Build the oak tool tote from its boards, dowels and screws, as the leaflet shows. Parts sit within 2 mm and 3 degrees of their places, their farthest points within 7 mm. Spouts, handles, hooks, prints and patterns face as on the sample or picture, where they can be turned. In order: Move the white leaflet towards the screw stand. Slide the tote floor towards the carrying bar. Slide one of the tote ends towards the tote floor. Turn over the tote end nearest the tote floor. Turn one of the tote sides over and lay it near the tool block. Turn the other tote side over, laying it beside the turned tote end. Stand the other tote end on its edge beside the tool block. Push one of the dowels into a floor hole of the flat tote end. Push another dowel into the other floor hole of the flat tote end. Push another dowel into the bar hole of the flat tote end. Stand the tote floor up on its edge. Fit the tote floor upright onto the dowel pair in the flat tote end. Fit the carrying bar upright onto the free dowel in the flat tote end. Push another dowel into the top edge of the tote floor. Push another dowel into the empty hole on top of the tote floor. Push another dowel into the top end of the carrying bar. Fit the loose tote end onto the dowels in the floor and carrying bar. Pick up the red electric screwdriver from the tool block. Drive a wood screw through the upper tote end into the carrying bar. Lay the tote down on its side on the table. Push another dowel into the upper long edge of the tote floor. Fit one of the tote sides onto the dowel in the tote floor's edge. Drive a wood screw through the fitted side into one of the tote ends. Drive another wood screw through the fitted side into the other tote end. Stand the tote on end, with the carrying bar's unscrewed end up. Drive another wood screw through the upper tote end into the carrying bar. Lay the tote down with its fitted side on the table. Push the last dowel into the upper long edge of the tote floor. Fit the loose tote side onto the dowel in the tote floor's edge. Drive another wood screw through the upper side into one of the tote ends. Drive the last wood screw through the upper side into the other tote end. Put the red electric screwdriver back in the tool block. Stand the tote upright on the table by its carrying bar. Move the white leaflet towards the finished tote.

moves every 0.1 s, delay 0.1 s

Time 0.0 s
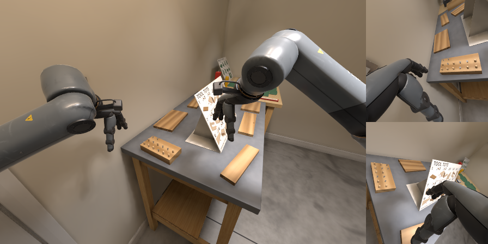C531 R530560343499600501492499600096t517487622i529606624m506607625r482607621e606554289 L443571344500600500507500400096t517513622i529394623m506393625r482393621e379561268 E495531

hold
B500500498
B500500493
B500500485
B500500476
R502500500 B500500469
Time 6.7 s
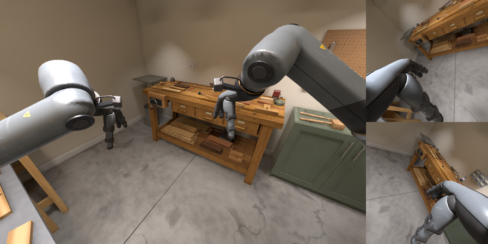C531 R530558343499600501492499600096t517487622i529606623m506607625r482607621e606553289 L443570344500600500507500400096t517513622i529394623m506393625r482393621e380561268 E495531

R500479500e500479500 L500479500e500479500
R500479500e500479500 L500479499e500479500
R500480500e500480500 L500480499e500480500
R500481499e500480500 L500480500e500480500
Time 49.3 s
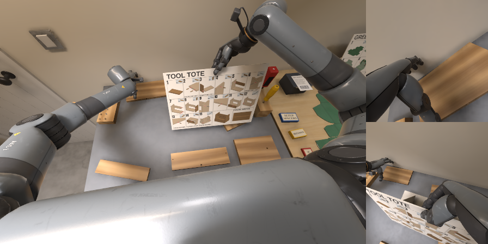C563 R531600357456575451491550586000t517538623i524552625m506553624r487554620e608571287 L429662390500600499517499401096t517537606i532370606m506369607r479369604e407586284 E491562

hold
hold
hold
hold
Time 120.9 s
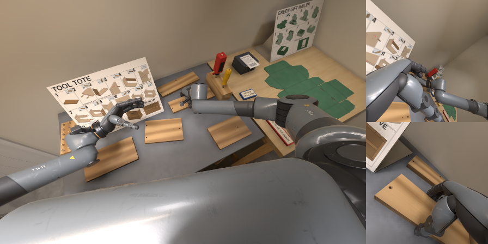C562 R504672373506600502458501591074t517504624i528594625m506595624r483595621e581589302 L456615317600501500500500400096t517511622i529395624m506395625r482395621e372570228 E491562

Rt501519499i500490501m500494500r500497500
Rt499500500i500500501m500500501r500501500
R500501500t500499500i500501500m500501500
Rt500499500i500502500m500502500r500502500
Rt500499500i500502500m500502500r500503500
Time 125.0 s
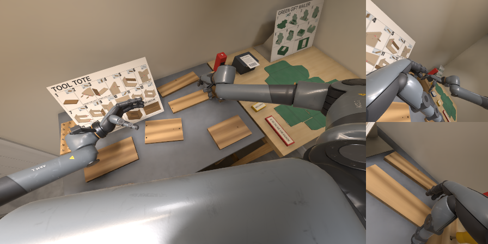C562 R529652377507600502458501591096t517490623i529603624m506604624r482604621e600570298 L456615317600501500500500400096t517511622i529395624m506395625r482395621e372570228 E491562

R499500500 B500500537
R497499500 B500500554
L497500499 B500500563
B500500565
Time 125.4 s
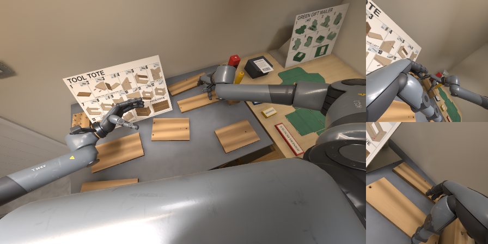C563 R528652377506600502458501591096t517490623i529603624m506604624r482604621e602571296 L456615317600501500500500400096t517511622i529395624m506395625r482395621e372570230 E491562

L499500499 B500500559
B500500546
B500500528
R503501500
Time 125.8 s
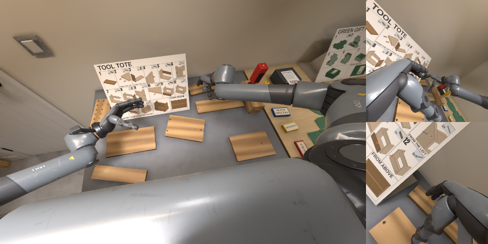C562 R529652377507600502458501591096t517490623i529603624m506604624r482604621e601571298 L456615317600501500500500400096t517511622i529395624m506395625r482395621e373570229 E491562

R503501500 L503500501
hold
hold
hold
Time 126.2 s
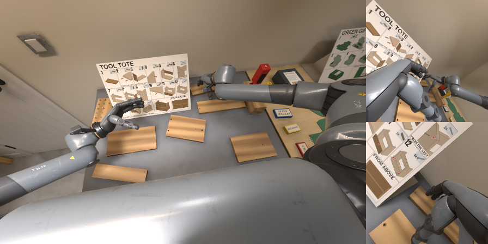C563 R529652377507600502458501591096t517490623i529603624m506604624r482604621e600570298 L456615317600501500500500400096t517511622i529395624m506395625r482395621e372570227 E491562

hold
R509502512500502501500t500499500i500501500m500502501r500501500
R520506525500504502500t500498499i500502499m500502500r500502500
R528508536500506502500
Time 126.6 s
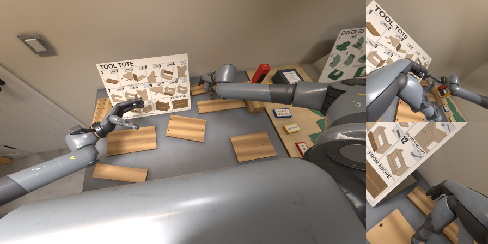C562 R532653380506600502459501591096t517489622i529604624m506605625r482605621e600571299 L456615317600501500500500400096t517511622i529395624m506395625r482395621e373570228 E491562

R532510542500506502500m500501500
R533509544500506503500
R532509541500507503500
R526507534500506502500
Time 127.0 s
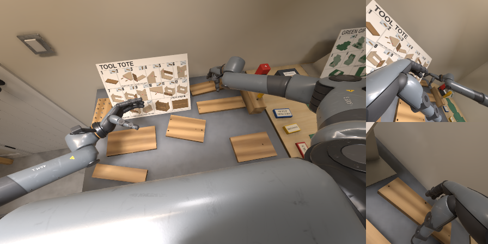C563 R544657398502600500468500595096t517488622i529601625m506606625r482606621e595572303 L456615317600501500500500400096t517511622i529395624m506395625r482395621e372570227 E491562

R520505524500504501500
R511502513
R504500505501501500500
hold
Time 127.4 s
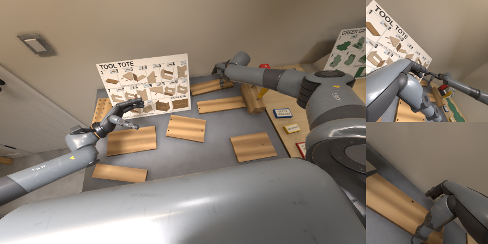C563 R551659406500600500472500596096t517488622i529601625m506606625r482606621e589572307 L456615317600501500500500400096t517511622i529395624m506395625r482395621e372570227 E491562

R500500499
R500502499
R502512498
R504522497
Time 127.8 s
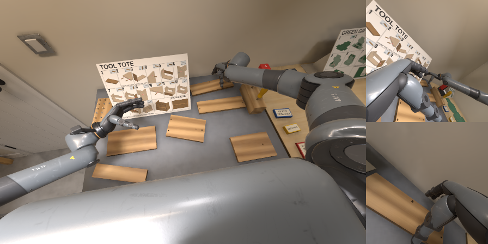C562 R552659406500600500473500596096t517488622i529601625m506606625r482606621e589573307 L456615317600501500500500400096t517511622i529395624m506395625r482395621e372570228 E491562

R503523497500500501500
R502519499
R501516499e491507502
R500514500e491505501
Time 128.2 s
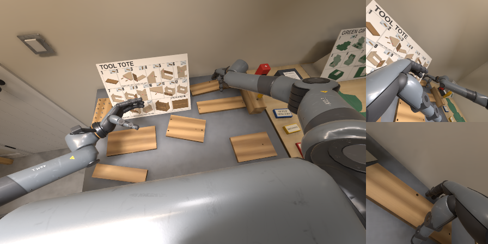C563 R553669405499600500473500596096t517488622i529601625m506606625r482606621e585578307 L456615317600501500500500400096t517511622i529395624m506395625r482395621e372570227 E491562

R499508500e494504501
Re499502500
hold
hold
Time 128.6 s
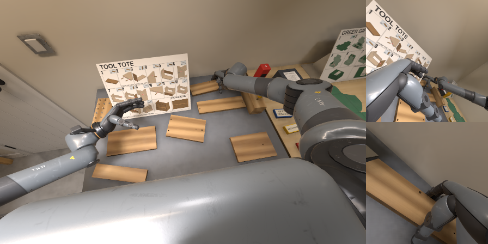C563 R553671405499600500473500596096t517488622i529601625m506606625r482606621e583579307 L456615317600501500500500400096t517511622i529395624m506395625r482395621e372570227 E491562

hold
hold
hold
R500499500
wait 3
Rt500508502i500497500m500495500r501494500
Rt500514502i499491500m500489500r501488500
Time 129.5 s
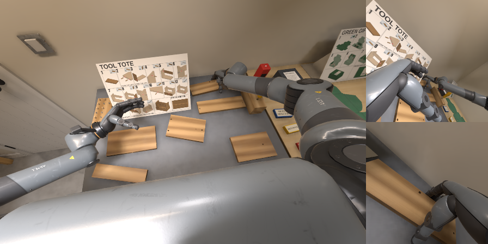C562 R553671405499600500473500596096t517488622i529601625m506606625r482606621e583579307 L456615317600501500500500400096t517511622i529395624m506395625r482395621e372570227 E491562

Rt500513502i499494500m500488500r501488500
Ri501505499m500488500r501488500
R500500500t500493499i501508499m500488500r501490500
Rt500504501i500494500m500498500r500498500
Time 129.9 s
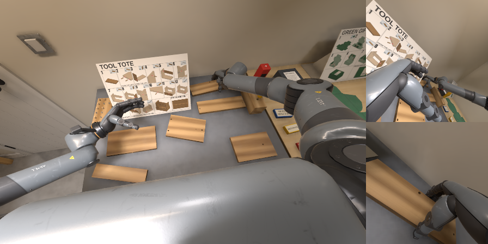C563 R553671405499600500473500596079t517500625i528597626m506594625r483593621e583579307 L456615317600501500500500400096t517511622i529395624m506395625r482395621e372570227 E491562

Rt500525503i499481502m500499500
Rt501541501i498477501m500498500r499505500
Rt501535500m500493499r500496500
Rt502533499i499480499m500489499
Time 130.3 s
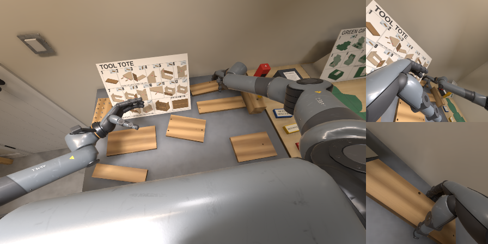C562 R553671406499600500473500596075t516501626i528593626m506593625r483593621e583579308 L456615317600501500500500400096t517511622i529395624m506395625r482395621e372570228 E491562

hold
Rr500493501
hold
R500497499
